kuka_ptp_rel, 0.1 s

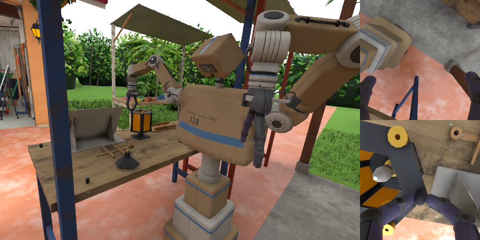R joints 15 135 -74 78 -44 52 56, 32 -736 247, -2 -1 -100, 99 15 -2, 14, tips 0 -16 146, 0 15 147. L joints 156 34 -121 111 -84 51 9, 315 283 359, 0 0 -100, 82 57 0, 126, tips 0 75 146, 0 -74 147. Torso joints 494. Base. Camera 735 425 515, -72 -66 -24, -69 72 9

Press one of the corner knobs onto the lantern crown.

R: GRIP(0.5)
